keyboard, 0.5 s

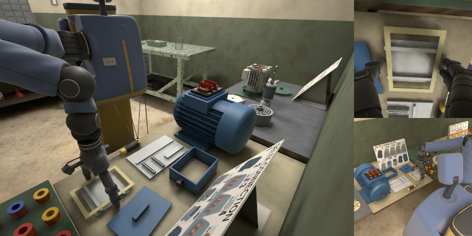R -242 509 395, 0 100 1, -73 -1 68, 144, tips 0 -84 177, 15 83 178, -15 82 178. Camera 534, 1 51 86, 100 -2 0

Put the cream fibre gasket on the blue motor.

> x14 thumb 0 6 0 index 0 -8 0 middle 0 -8 0
